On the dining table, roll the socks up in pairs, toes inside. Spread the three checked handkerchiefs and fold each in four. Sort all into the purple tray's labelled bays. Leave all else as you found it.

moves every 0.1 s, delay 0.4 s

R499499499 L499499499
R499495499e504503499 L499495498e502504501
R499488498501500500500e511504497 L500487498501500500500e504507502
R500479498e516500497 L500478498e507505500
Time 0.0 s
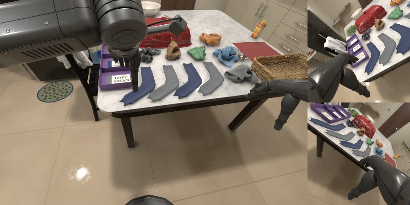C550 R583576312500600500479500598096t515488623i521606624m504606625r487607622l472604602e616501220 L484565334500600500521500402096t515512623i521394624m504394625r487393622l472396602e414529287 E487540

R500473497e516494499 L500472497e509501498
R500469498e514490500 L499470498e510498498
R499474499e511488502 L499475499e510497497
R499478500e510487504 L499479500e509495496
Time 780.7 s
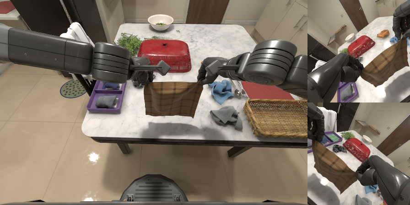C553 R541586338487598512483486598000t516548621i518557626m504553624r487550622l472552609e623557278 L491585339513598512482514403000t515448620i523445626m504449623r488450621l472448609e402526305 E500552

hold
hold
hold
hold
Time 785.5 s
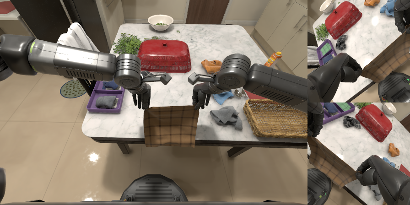C553 R542614331496594467486532594000t516548621i518558626m504553624r487550622l472552609e617563285 L490613332503594467484468407000t516449620i519441627m504451623r488451621l472448609e408537311 E500552

R500515523499501500500 L499515522499500500500
R500516523498501500500 L499516522498500500500
R500516522498500499500 L499517523498500500500
R500517522498500499500 L499517523498500501500
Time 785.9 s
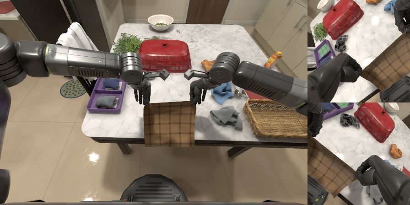C553 R542621343497594465486534593000t516548621i518558626m504553624r487550622l472552609e612567290 L490621343503594465484466407000t516449620i519441627m504451623r488451621l472448609e412543313 E500552

R500517522 L499517522498500501500e515510504
R500517522498500500500 L499518521
R500517521498500499500 L499518521498500500500
R500518521498500499500 L499519521
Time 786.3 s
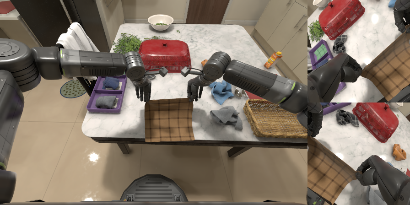C553 R542627351497593462487537592000t516548621i518558626m504553624r487550622l472552609e607569293 L490627352503592462484463408000t516449620i519441627m504451623r488451621l472448609e415548314 E500552

R500518521498500499500 L499518521498499500500
R500518521498500500500 L499518521498500501500
R500518521499500500500 L499519521498500501500
R501518521499500499500 L499519521498500501500
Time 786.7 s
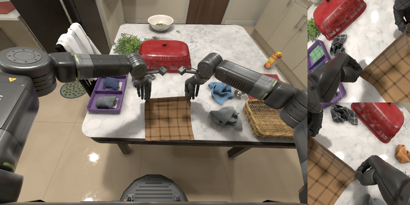C553 R542635360498591459487540591000t516548621i518558626m504553624r487550622l472552609e600573298 L490635361502591459484460410000t516448620i519441627m504451623r488451621l472448609e422554316 E500552

R501517519498500499500 L499517519498500500500
R500515518 L499515517498500500500
R500512515499500500500 L499513515
R500510513499500500500 L499511514499500501500
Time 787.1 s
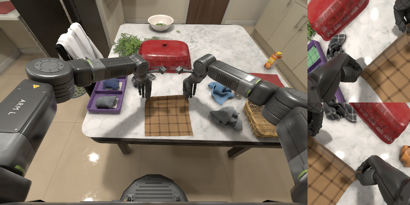C553 R543643369498590456487543589000t516548621i518558626m504553624r487550622l472552609e591576303 L490643370501590456485457411000t516448620i519441627m504451622r488451621l472448609e431561316 E500552

R500509512 L500509513
R500507510499500499500 L499507508
R501503505 L499504501500500500500
hold
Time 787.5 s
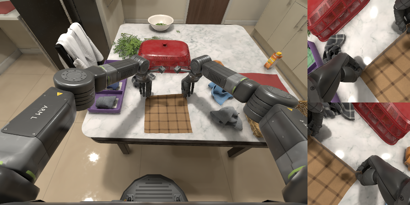C553 R543650377498588453487546588000t516548621i518558626m504553624r487550622l472552609e578578308 L490650378501588453485454413000t516448620i519441627m504451622r488451621l472448609e447571315 E500552

R499498499
hold
L498499498
hold
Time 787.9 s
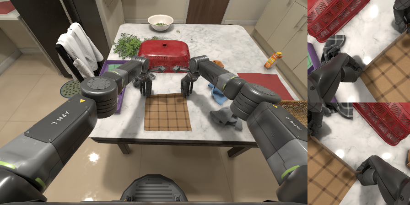C553 R543652380499588452487547587000t516548621i518558626m504553624r487550622l472552609e571578310 L490653380501588452485453413000t516448620i519441627m504452622r488451621l472448609e459574312 E500552

hold
hold
R499498498502501499500t503519490i502481492m500495497r500501500 L499498499501499501500t502483491i500520492m500501499r500499500e492499502
R498498498504501499500t501507497i502489496m500499499r500504500l500503500 L500498499503499502500t500495498i500513495m500497501r500496500l500497500e481498505
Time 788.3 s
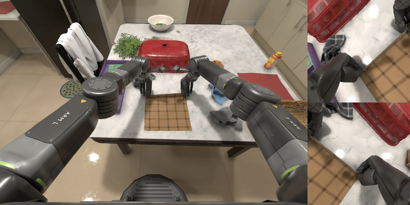C553 R543652380499588452487547587000t516548621i518558626m504553624r487550622l472552609e571578310 L490653380501588452485453413000t516448620i519441627m504452622r488451621l472448609e460574312 E500552

R497499498504500499500t498493502i501497499m500503501r500507500l500505500 L500498498504500502500t499510503i501505498m500493503r500493500l500494500
R497498498504500499500t497488503i499500499m500505501r500507500l499507500e507497499 L500498498504500501500t499515504i501503499m500492503r500493500l500494500
R497499497504500499500t497484503i499502499m500507501r500507500l501506500 L500498498504500501500t498520504i501500499m500488503r500493500l500493500
R499498498504500500500i500502500m500504501r500503500l501504500 L500498498505500500500t498514503i501500499r500497500l500496500
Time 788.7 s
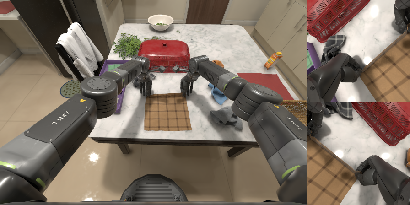C553 R543652380499589455488545589000t518548621i522557626m504553624r487551622l472553609e573578309 L490652381500589454487454412000t516448620i519441627m504451622r488450621l472448609e456573313 E500552

R499499499504500501500i500505500m500505500r500505500l501505500 L500498499505500499500t500508501i501495500m500494501r500495500l500494500
R499499500504500501500t500498500i500503500m500502500r500503500 L499499500504500499500t500501500i500497500m500499500r500497500l500497500
R499499501504500501500t501497500i500505500m500504500r500505500l500505500 L499499500504500499500t500502499i500494500m500497499r500495500l500495500
R499499501504500501500i500503500 L500499500504500499500i500496500
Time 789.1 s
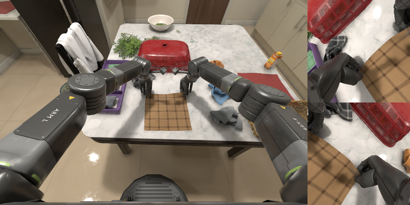C553 R542652380500591459489541591008t515535624i521558625m504559625r487559622l472560609e576578308 L491652381499591459487459410008t515465624i521442625m504441625r488442621l472440609e451572314 E500552

R500499502505500500500 L499499502505500499500t500502500
R500499504506500500500 L499499504506500499500
R500499506507500501500 L499499505506500499500
R499499507507500501500 L499499507506500499500m500500501
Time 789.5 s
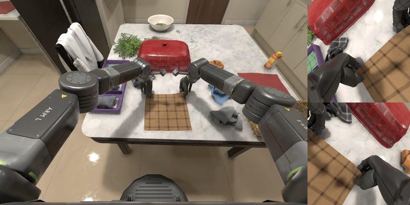C553 R542653381499594465488535593019t515530624i521564625m504564625r487564622l473566609e580579307 L490653381500594465487465407018t515470624i521436625m504437625r488436621l472434609e444571315 E500552

R499499508506500501500 L499499508507500499500
R500498508507500501500m500501500l500501500 L499499507507500499500m500499500r500499500l501499500
R500496507508500501500 L498496507508500499500
R501494506509500501500t500499500i500501500r500501500 L499493506509500499500t500501500i500499500r500499500l500499500
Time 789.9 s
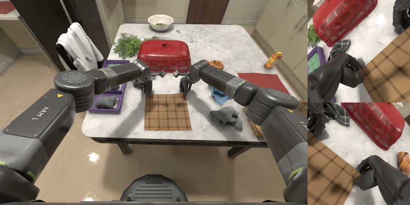C553 R542653383498596472488527595020t515529624i521564625m504564625r487565622l473567609e582579306 L490653384501596472486472405020t515471625i521436625m504436625r488436621l472434609e442571315 E500552

R501490504510500501500 L499489505510500499500
R500487502509500501500t500498500i500502500m500501500r500502500l500501500 L498488502509500498500t500502500i500498500m500499500r500498500l500498500
R500486499507500501500 L498486498507500498500
R500485495505500501500t500498500i500502500m500502500r500502500l500502500 L498486495505500499500t500502500i500498500m500498500r500498500l500498500
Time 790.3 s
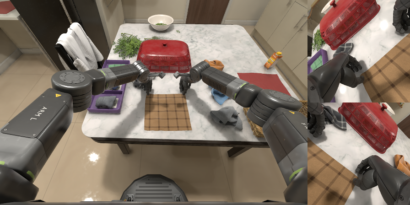C553 R542652388497599484487515598021t515529624i521564625m504565625r487565622l473568609e584580304 L490652388502599484486484402021t515471625i521435625m504435625r488435621l473433609e439570315 E500552

R500484490504500501500 L499484490503500500500
R500482486503500500500t500498500i500502500m500502500r500502500l500502500 L499482486503500500500t501502500m500498500r500498500l500498500
R500480481503500500500e520491491 L499480481503500499500i500499500e481482500
R500479479503500500500 L499480479503500499500
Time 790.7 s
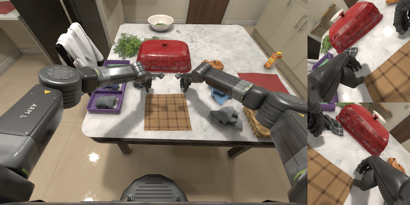C553 R543648388496600494487506599024t515527624i521566625m504566625r487567622l473568609e588580303 L490648389504600494486494401024t514473625i521433625m504434625r488433621l473431609e434567316 E500552

R500486485 L499486485
hold
L499499499
hold
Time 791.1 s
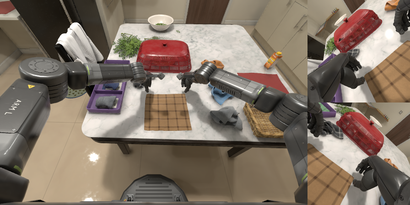C553 R543639382495600500487500599028t515525624i521568625m504568625r487569622l472570609e598576298 L490639383505600499486500401028t515475625i521432625m504432625r487431621l473429609e425559316 E500552

hold
hold
R499498498
L499498499
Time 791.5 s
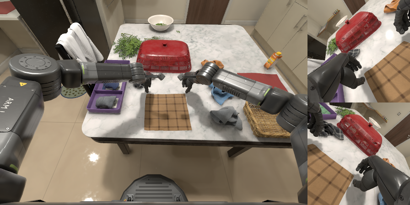C553 R543639381495600500487500599028t515525624i521568625m504568625r487569622l472570609e599576297 L490638381505600499486500401028t515475625i521432625m504432625r487431621l473429609e424558316 E500552

R499498499
hold
hold
R498505484l500501500 L500505484500499501500
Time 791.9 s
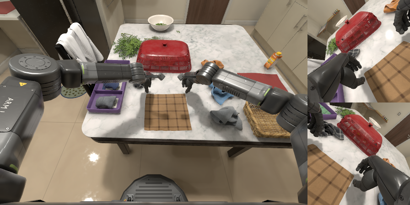C553 R543638380495600500487500599028t515525624i521568625m504568625r487569622l472570609e599576297 L490638381505600499486500401028t515475625i521432625m504432625r487431621l473429609e424558316 E500552

R497511470500501499500m500501500 L500512469500499502500i500499500m500499500
R497515464500502498500 L500515462501499502500
R497513468501502497500t500499500i500501500r500501500l500501500 L499514466501498502500t500501500r500499500l500499500e495507498
R498513472500502497500 L500514471500498502500
R498512476500501498500 L500513476500499502500
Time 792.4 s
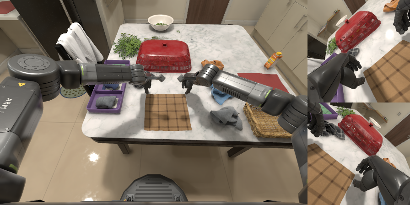C553 R542640376495600499487500599028t515525624i521568625m504568625r487569622l472571609e600576296 L490640377504600499486500401028t515475625i521432625m504432625r487431621l473429609e423558315 E500552

R498512479500501499500 L500512478500499501500
R498511480501501499500e504505493 L499511480501499501500
R498510483501501500500 L499510484501499500500
R499509488501501500500 L499510488501499500500
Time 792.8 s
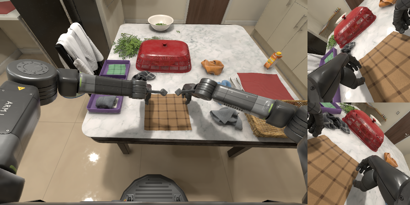C553 R541646363499600500490500600030t515524624i521569625m504569625r487570622l472572609e605581290 L490646364501600500489500401030t515476625i521431625m504431625r487430621l472428609e420562314 E500552

R499509494 L499509493
R500507498 L499507497
R500506499 L499506499
R499505499 L500506499
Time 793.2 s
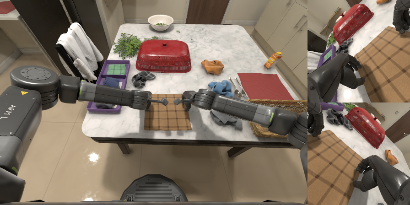C553 R541650357499600501491499600030t515524624i521569625m504569625r487570622l472572609e606583288 L490651358500600501490501401030t515476625i521431625m504431625r487430621l472428609e419565314 E500552

R499503499
hold
hold
hold
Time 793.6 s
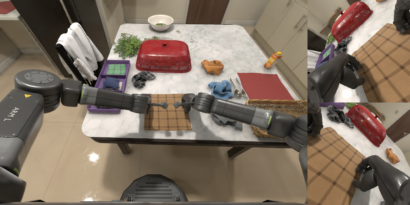C553 R541654356500600501492498600030t515524624i521569625m504569625r487570622l472572609e606585287 L490654356500600502490502400030t515476625i521431625m504431625r487430621l472428609e419568313 E500552

hold
hold
R499499500
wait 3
Rt500502500m500499500r500496500l500496500 L499500499t500497499i500501500r500505500l500505500
R500500500t501507499i500497500m500498500r500494500l500494500 L499501499t501493499i499503500m500501500r500506500l500506500
Rt500504500i500496500m500497500r500497500l500497500 Lt500499500i500501500r500503500l500503500
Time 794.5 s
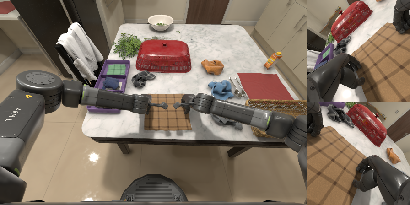C553 R541655357500600501492498600030t515524624i521569625m504569625r487570622l472572609e606585287 L490655357500600502490502400030t515476625i521431625m504431625r487430621l472428609e420569313 E500552

Rt501508498i500496499m500498499r500497500l500497500 L499501500t501490498i500505499m500503499r500503500l500502500
R499500499t500499500i500499500m500498500r500501500l500501500 Lt502480494i500510497m500506498l500502500
R499501499t500502500i500499500m500499500r500496500l500497500 Lt502476492i499512496m500507498
Rt500506499i500497500m500498500l500497500 L500501499t501486495i499508498r500502500l500502500
Rt501510498i500494499m500497499 Lt500499500i500502500m500502500r500503500l500503500
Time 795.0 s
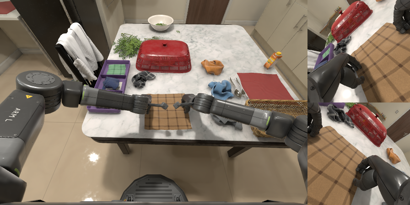C553 R541655357500600501492498600021t515530624i521566625m504566625r487565622l472567610e606585287 L490655357500600502490502400023t515471624i521433625m504432625r487435621l472433609e420569313 E500552

R500501499t501507498i500496499r500498500l500497500 L499501499t499504502i500501501m500500501r500503500l500503500
Rt500501500r500498500 L499502499t499506503i500500501r500503500l500503500
Rt499497501i500501500r500498500l500498500 Lt499507503i500499501m500499501
R499501499t499496502i500502501m500500501 Li500498501r500502500l500502500
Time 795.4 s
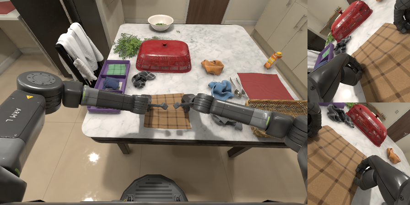C553 R541655357500600501492498600015t515534623i521563625m504565625r487562622l472564610e606586287 L490655357500600502490502400000t517455619i520441623m504439623r487437621l472436609e420569313 E500552

Rt499495501r500499500 Lt500505501i500497501m500499501r500502500
Rr500499500l500499500
Lt500505502m500499501
R500501499t500496502i500502501m500501501r500502500l500502500 Lt500506502i501496501m500498501r500497500l500498500
Rt500498501r500501500l501501500 Lt500505502r500498500
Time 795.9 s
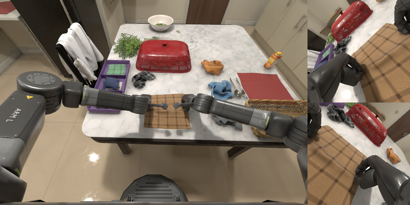C553 R541655357499600502492498600009t516537623i521561624m504562624r487559622l472561609e605586287 L490655357500600502490502400005t516460622i520442624m504439624r487441621l472440609e420569313 E500552

Rt501504500i500498500m500499500r500499500l501499500 L499502498t500500501i500500501m500500501r500501500l500501500
Rt501510497i500494498m500497499r500497500l500497500 Lt500497499i500502500m500501500r500502500
R500501499t501508498i500495499
Rt501509497i499495498m500496499r500498500l500498500 Lt501494498i500504499m500502499r500501500l500501500
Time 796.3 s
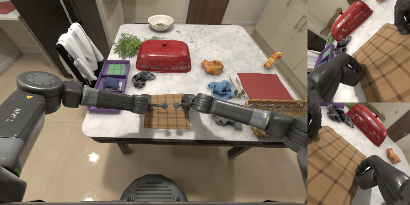C553 R541655357499600502492498600012t515535623i521562625m504562625r487560622l472562610e605586287 L490655357500600502490502400008t516462623i521440624m504438624r487441621l472439609e420569313 E500552

Rt500505498 Lt501494498i500504499r500501500
Rt500507497i500495498m500497499r500499500 Lt501488496i500507498m500504499
Rt499491504i501502502m500500502r500502500l500502500 Lt502483492i499510496m500505498
R500500499t500496502i500502501m500502501r500500499l500500499 Lt502484493r500501500l501501500
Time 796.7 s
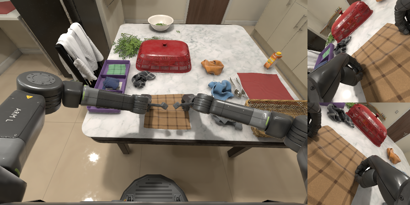C553 R541655357500600502492498600000t516544621i521557624m504559624r487557622l472559610e605586287 L490655357500600502490502400003t516459622i521442624m504439624r487443621l472441609e420569313 E500552

R499501499t499491503i500504502m500501502r500502500l500502500 Lt502486494i499510497m500503500
Rt500496501i500503501m500502501r500498500l500498500 Lt503481491i500513495m500504499r500501500l500501500
Rt500504499i500499500m500499500r500497500l500497500 Lt503480490i500514495r500501500l500502500
R500501499t501513495i500494498m500497499 L499503499t502481491r500502500
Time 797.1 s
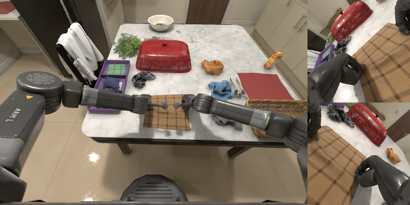C553 R541655357500600502492498600000t516542622i521556624m504557624r487557622l472559609e605586287 L490655357500600502490502400000t516456621i521442624m504443623r487443621l472441609e420569313 E500552

Rt502517493i500492497m500496498 Lt502483492i499513495
Rt503520490i499489496m500495498 L500502498t502480490i499515495m500503499l500501500
Rt503519490i499488495m500495498l500499500 Lt502479489i498516494m501504499
R500499500t500490504i500502501m500502502r500498500l500498500 L500499500500500500500t503478489r500501500
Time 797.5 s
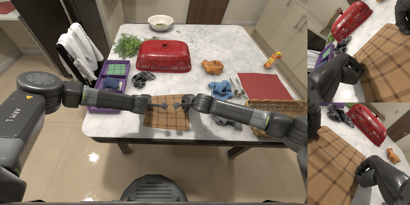C553 R541655357500600502492498600000t515545621i521556624m504556624r487555621l472557609e605586287 L490655357500600502490502400000t516455621i522442624m504445623r487445621l472443609e420569313 E500552

R500499500t500493504i500499501m500499502r500495500l500495500 Li499517494l500501500
Rt500495504m500498502l500495500
Rt500500502i500498501m500497501r500495500l500495500 L499500499i499518493m500505498r500501500l500501500
Rt501503501i500496501m500496501 Lt502478489l500501500
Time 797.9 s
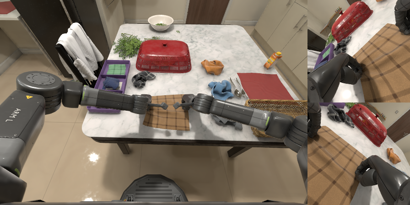C553 R541655357499600502492498600000t515548621i521556624m504554624r487554621l472555609e605586287 L490655357501600502490502401000t515454621i520442625m504446623r487446621l472444609e420569313 E500552

Rt501504500i500495500m500495500 Lr500501500
Ri500493499m500495500 Ll500501500
Rt501510496i500492497m500497498 Lt503478488m500506498r500501500
R500500498t501513495i499491497m501497498 Li499519492
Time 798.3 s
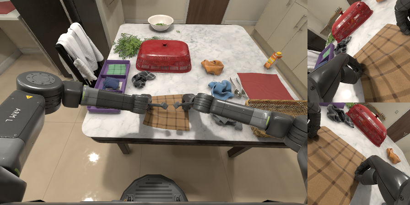C553 R541655357499600502492498600000t514543624i521555626m504552625r487548622l472550609e606586287 L490655357500600502490502400000t516454621i522442625m505446623r487447621l472445609e420569313 E500552

R500495497501500500500t501507497i499499499m500501499r500503500l500503500
R500491496502500500500t501501499i500502501m500503500r500504500l500504500 Ll500501500
R499492496502500500500t501492500i500507500m500507501r501506499l500510500 Lt503477488
Rt501497500i500504501m500503500r500504500l500504500
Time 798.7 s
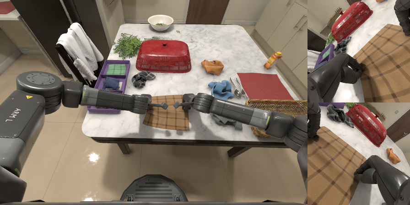C553 R541655357499600502492498600000t514543625i522551626m504548625r487547621l472549609e605586287 L490655357501600502490502401000t515453621i521442626m504446624r487448621l472446609e420569313 E500552

R499499498t500493500i500506499m500507500r500508501l500506500
R499499497501500500500t500499500i500501499m500502500r500504501l501502500 Lr500501500
Rt500494500i500506499m500507500r500508500l500507500
R499499498t500498500i500502500m500502500r500502500l500503500
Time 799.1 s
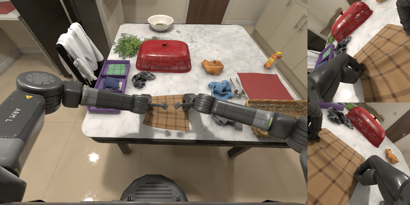C553 R541653356499600504492496600001t515539625i521556626m504554626r488553621l472557609e607585286 L490655357500600502490502400000t516453621i521442626m504446624r488449621l472447609e419569313 E500552

R499499498t500493500i500507500m500507500r500507500l500507500
R499499498501500500500t500498500i500502500m500502500r500502500l500502500
Rt500493500i500506500m500507500r500507500l500507500
Rt500492500i500507500m500508500r500508500l500508500
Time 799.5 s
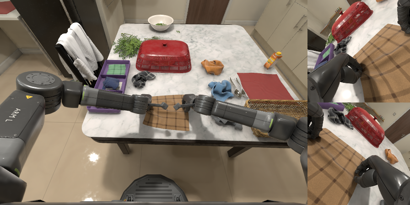C553 R541653356499600504492496600009t515535625i521559625m504559625r488560622l472561609e607585285 L490655357500600502490502400000t516453621i521442626m504446624r487449621l472447609e419569313 E500552

R499501499i500507500
R499503499
R499505498
R500505499
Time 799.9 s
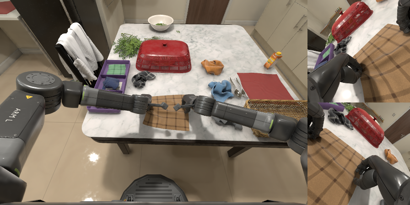C553 R541653355499600505492495600021t515529625i521565626m504565625r487566622l472568609e607586285 L490655357500600502490502400000t516453621i521442626m504446624r488449621l472447609e419569313 E500552

R500503499
hold
hold
Rt501501500i500498500m500498500r500498500l500498500 Lm501506497
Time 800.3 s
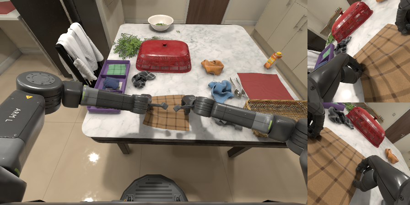C553 R541654355499600505492495600031t515524625i521570626m504570626r487571622l472573609e607586285 L490655357500600502490502400000t516453621i521442626m504446624r488449621l472447609e419569313 E500552

Rt501502500
Rt500503500i500497500m500497500r500497500l500497500
Rt501506499i500498499m500499499r500494500l500494500
Rt500501500i500499500m500499500r500497500l500497500
Rt500502500i500499500m500499500r500497500l500497500
Rt501510498i500494499m500497499r500497500l500497500
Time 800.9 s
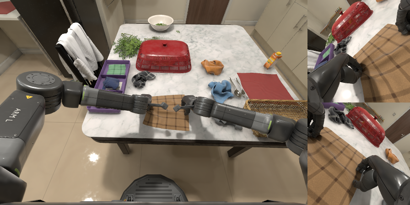C553 R541655355499600505492495600030t515524624i521569626m504569626r488569622l472571609e607587285 L490655357500600502490502400000t516453621i521442626m504446624r488449621l472447609e419569313 E500552

Rt500499500i500499500m500499500r500499500l500499500
Rt500501500i500499500m500499500r500499500l501499500
R499501500t500505499i500497500m500498500r500497500l501497500
R499502499t501509498i500495499m500497499
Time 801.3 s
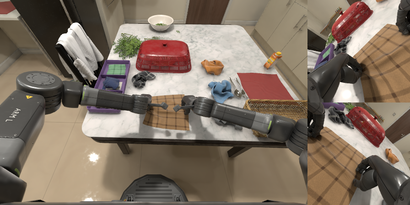C553 R541655355499600505492495600024t515527624i521567625m504567625r488565622l472567609e607587285 L490655357500600502490502400000t516453621i521442626m504446624r488449621l472447609e419569313 E500552

R500502499t501508498m500497499r500497500
Rt500502500m500498500r500498500l500498500
Rt500497501i500501500r500498500
R500501500t500495502m500500501
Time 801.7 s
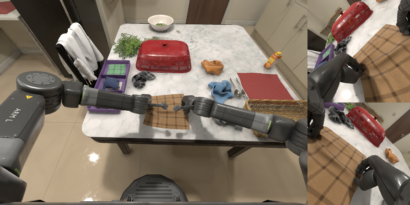C553 R541655355499600505492495600015t515533623i521562625m504565625r488562622l473564609e607587285 L490655357500600502490502400000t516453621i521442626m504446624r488449621l472447609e419569313 E500552

R500502499l500499500
Rt499495502i500501501r500499500
Rl500499500
hold
Rt499494502r500502500l500501500
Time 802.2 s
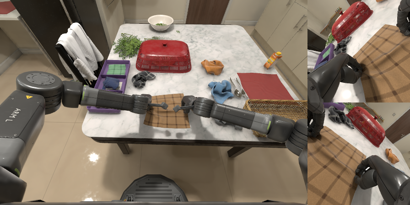C553 R541655355499600505492495600009t516537622i521561624m504562625r488559622l473561609e606587285 L490655357500600502490502400000t516453621i521442626m504446624r488449621l472447609e420569313 E500552

Rt500495502l500502500
Rt500500501i500498500m500499500r500499500l500499500
Rt500503499i500496499m500498499
Rr500497500l500497500
R500502499t500504499i500496499m500497499
Rt501508498i499494499m500497500
Rt502514495i499491497m500495499
